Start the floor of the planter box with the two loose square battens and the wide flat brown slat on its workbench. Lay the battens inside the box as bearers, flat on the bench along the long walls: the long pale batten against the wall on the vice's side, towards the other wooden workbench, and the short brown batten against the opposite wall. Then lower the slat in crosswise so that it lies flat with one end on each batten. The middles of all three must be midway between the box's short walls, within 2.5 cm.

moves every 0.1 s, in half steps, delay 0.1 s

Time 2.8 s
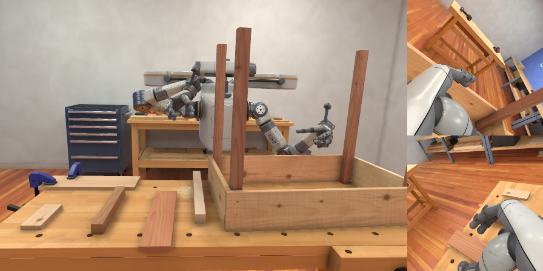C512 R482534502533562428407507464051t515514624i524580625m506580625r490540566l479539560e430526564 L607551513408508461461491592096t515512623i523394624m506394625r490460566l478461560e612592594

R485584508537510503500t501513498i499492499m500493498r500500497l501500498
R493590508537510503500t500504500i500498500m500497500r500500499l501500500
R502592509535510502500t500497500i500503500m500501500r500500501l500500501e514514481
R512594510535510502500
R520594510535510502500e529514467
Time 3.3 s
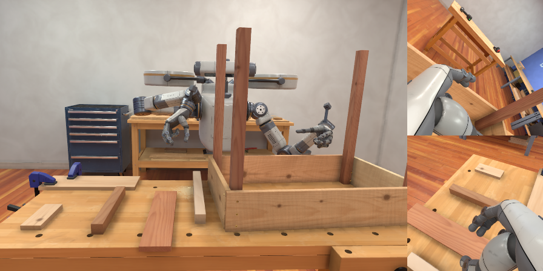C512 R478560505526583451404516476041t515520624i524576625m506576625r490540565l479539559e432532561 L607551513408508461461491591096t515512623i523394624m506394625r490460566l478461560e612592594

R531598509535508502500m500501500e539510462
R541598510532508504500e546506458
R545594511530508503500e553512457
R545592509530508503500e555526458
R534570506523506501500e543528469
